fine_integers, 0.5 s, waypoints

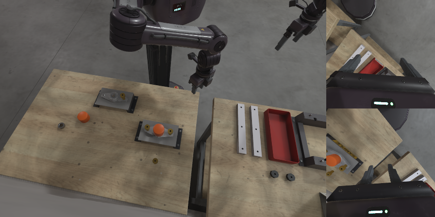R 426 -75 225, -2 0 -100, -18 98 0, 40. L 472 375 348, 0 0 -100, 0 100 0, 110. Base. Camera 744 -450 896, -40 23 -89, 48 87 1
42588,-7475,22455,2882,-31127,-25,3977,47230,37538,34845,-9,-31377,51,11000,0,0,0

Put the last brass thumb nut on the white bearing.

47512,-17426,19194,11656,-29169,-44,4977,47104,37351,34969,-6,-31389,41,11000,14,15,1
